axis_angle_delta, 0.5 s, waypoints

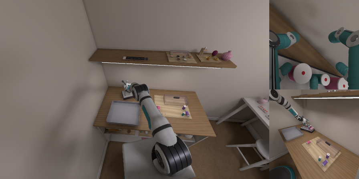R 913 94 935, 80 -3 -60, -22 -95 -25, 90, tips 0 -53 147, 50 -16 147, 31 43 147, -32 43 147, -51 -16 147. Base. Camera 23 173 1822, 67 -13 -73, -19 -98 0

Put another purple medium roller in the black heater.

position: -0.1 -0.5 3.0; gripper: 8.6; thumb: 0.0 0.3 0.0; index: -0.4 0.1 0.0; middle: -0.2 -0.3 0.0; ring: 0.2 -0.3 0.0; little: 0.3 0.1 0.0
base: 0.0 0.1 0.0
